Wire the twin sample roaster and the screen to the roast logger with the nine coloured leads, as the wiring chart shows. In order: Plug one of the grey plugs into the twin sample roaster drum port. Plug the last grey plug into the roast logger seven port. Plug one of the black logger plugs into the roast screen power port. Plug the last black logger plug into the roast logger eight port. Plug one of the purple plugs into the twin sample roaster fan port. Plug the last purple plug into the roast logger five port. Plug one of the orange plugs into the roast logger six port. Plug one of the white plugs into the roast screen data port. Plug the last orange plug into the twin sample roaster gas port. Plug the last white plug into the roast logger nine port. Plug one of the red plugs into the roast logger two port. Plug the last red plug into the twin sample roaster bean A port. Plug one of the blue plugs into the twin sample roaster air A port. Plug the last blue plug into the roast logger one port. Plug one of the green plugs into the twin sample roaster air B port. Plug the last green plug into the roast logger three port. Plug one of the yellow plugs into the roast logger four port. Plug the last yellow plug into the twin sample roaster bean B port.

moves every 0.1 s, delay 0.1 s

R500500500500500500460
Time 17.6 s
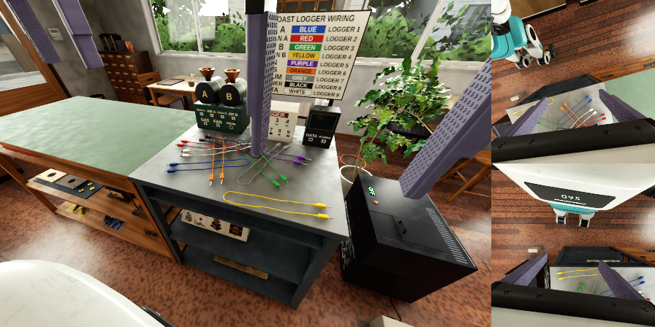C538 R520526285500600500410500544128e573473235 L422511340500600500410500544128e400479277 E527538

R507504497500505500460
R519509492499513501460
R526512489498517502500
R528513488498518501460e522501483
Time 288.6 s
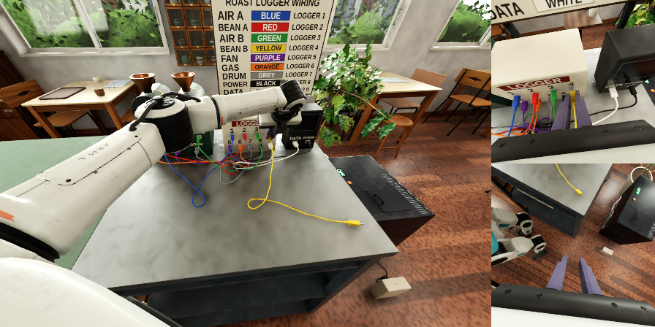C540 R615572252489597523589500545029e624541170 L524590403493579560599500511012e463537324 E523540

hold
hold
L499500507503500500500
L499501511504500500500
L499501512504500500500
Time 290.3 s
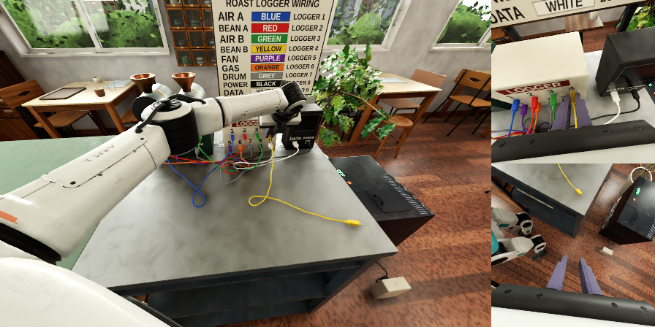C540 R615572252489597523589500545029e624541170 L524591406492578562599501511012e466538324 E523540

L500499497
hold
L500499498499500500500
hold
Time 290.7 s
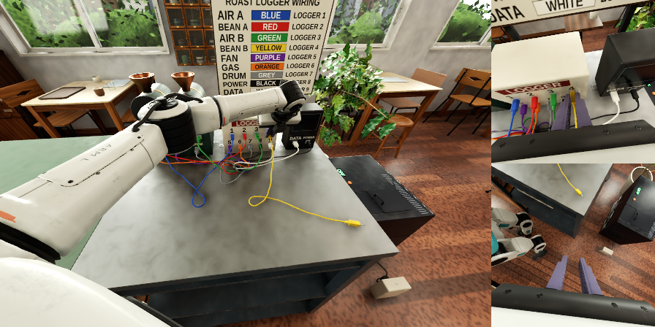C540 R615572252489597523589500545029e624541170 L524590406493578562599500511012e465537324 E523540

hold
L500499498500500500511
hold
hold
L500499498
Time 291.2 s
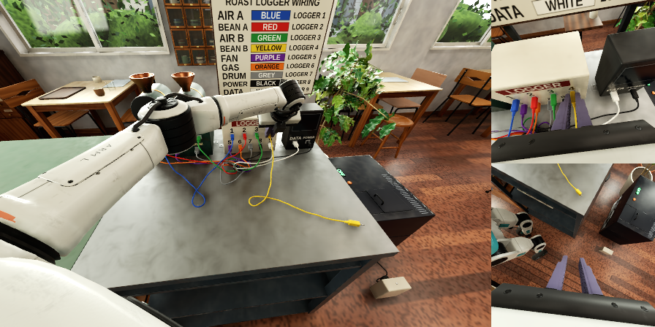C540 R615572252489597523589500545029e624541170 L524590406493579561599500511018e465537324 E523540

hold
hold
hold
L501490491
L504481481500502500500
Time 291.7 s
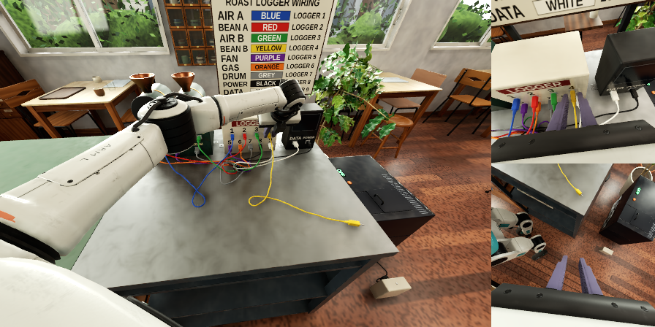C540 R615572252489597523589500545029e624541170 L524590405493579561599500511023e465537324 E523540

L507481473500509500500
L510487468500515500500
L512494469499517500500
L514497471499517500503
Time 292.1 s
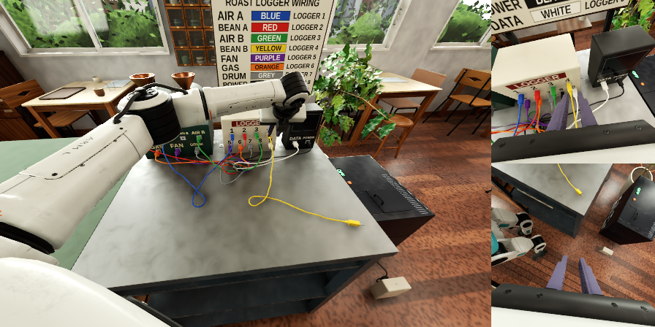C540 R615572252489597523589500545029e624541170 L527583394501578562600500498023e456534326 E523540

L515499471499518500500
L515500472499518500500
L514500472500518500500
L515500472500518500500
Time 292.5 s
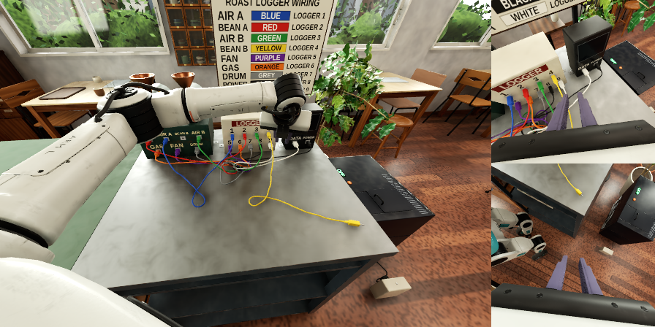C540 R615572252489597523589500545029e624541170 L533582381518579559596500472023e448534327 E523540

L515500472499517500500
L515500472499517500500
L515501472500518500500
L515501473500518500500
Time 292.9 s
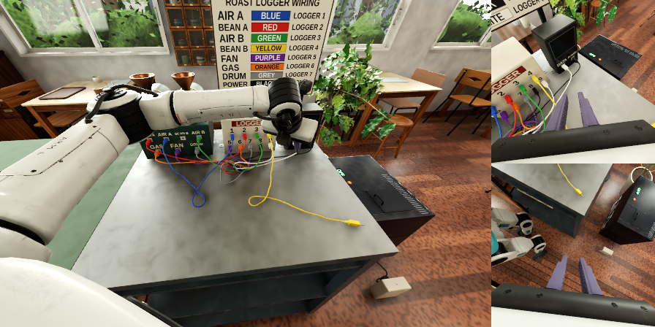C540 R615572252489597523589500545029e624541170 L540582369533579552585500447026e443535327 E523540

L515500473499518500500
L515500472499517500500e498499500
L515500472500517500500e499500500
L515501473500518500500e499502500
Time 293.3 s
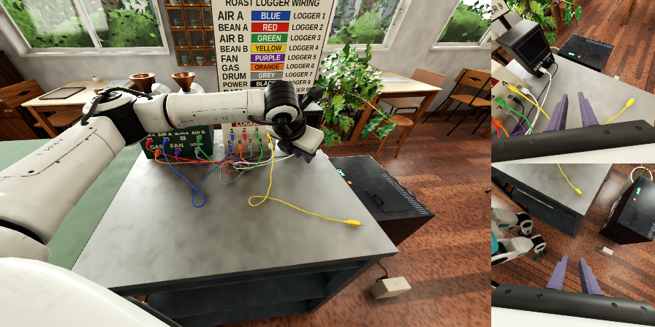C540 R615572252489597523589500545029e624541170 L546582356545579541567500426026e441536327 E523540

L514502474500518500500e499503500
Re501500500 L514502474500518500500e501503500
L514504473499518500500e502505500
L514505474499517500500e504506501
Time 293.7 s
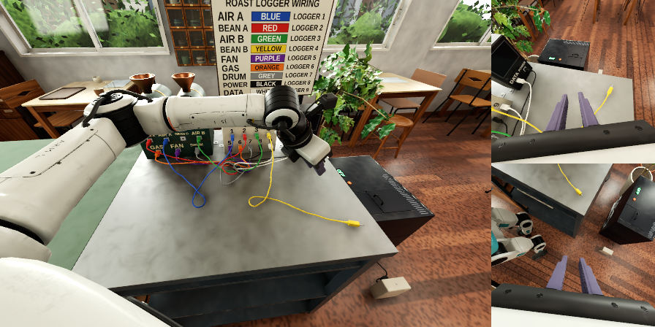C540 R615572252489597523589500545029e624541170 L553583344555579528544501410026e441536327 E523540

L514506475500517500500e505505501
L513508476500518500500
L512510478499518500500
L511513479499517499500
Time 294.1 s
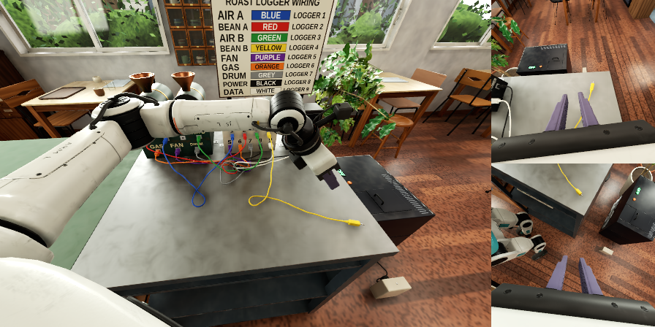C540 R615572252489597523589500545029e624541170 L559585333560579512519501402026e444538327 E523540

L510519481500518499500
L508523485500517500500
L506521488500514500500
L504516491500511500500
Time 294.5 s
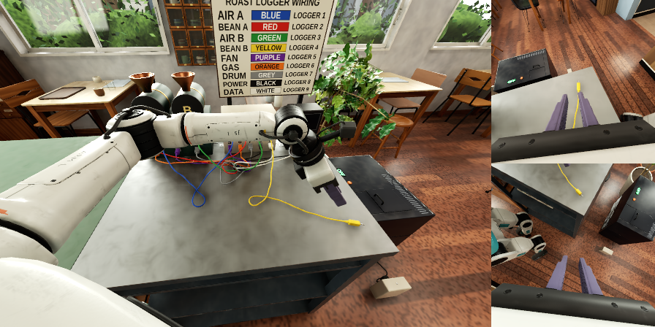C540 R615572252489597523589500545029e624541170 L563593325561579495492500400026e447545327 E523540

L502510495500507500500
L501505498500503500500
L501502498500501500500
hold
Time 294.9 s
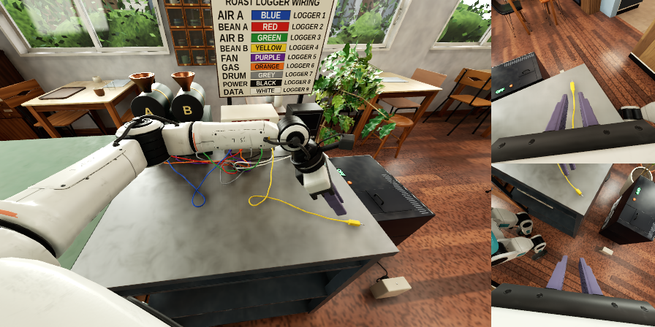C540 R615572252489597523589500545029e624541170 L565598322560579488480500402026e449548326 E523540

hold
hold
L512505498500500500497
L524511496500499500500
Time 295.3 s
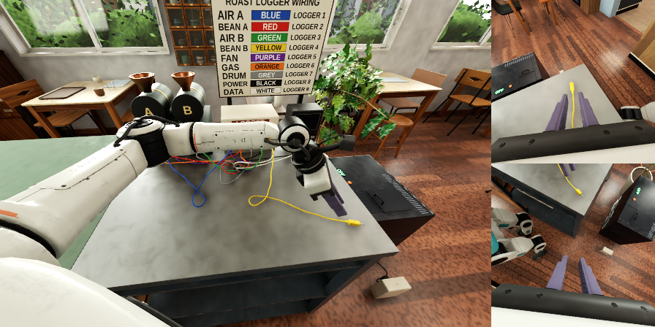C540 R615572252489597523589500545029e624541170 L566598322560579488480500402026e449548326 E523540

L527515495
L523516497
L516516498
L509516498
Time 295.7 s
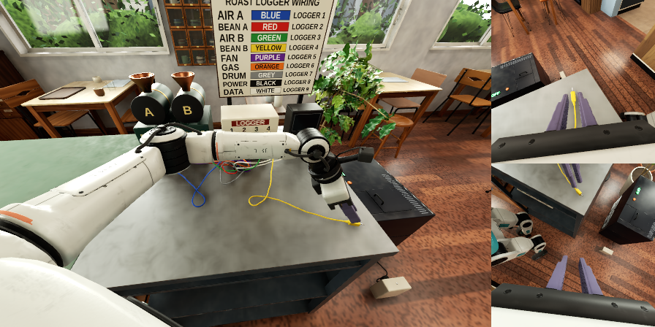C540 R615572252489597523589500545029e624541170 L576605320560579488481499402023e460551324 E523540

L506516499
L504515500
L501509500500499500500
L500503500
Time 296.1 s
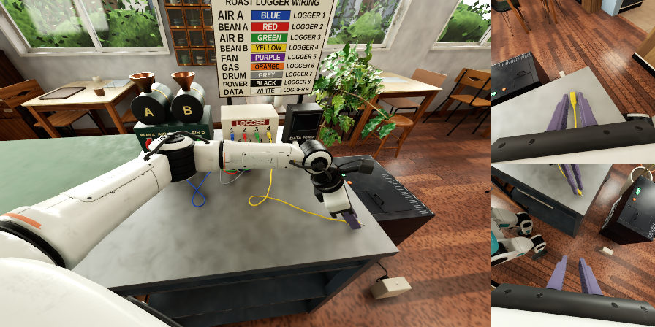C540 R615572252489597523589500545029e624541170 L579612320560579488481500402023e463555322 E523540

L500500500
L500500500500500500477
hold
hold
hold
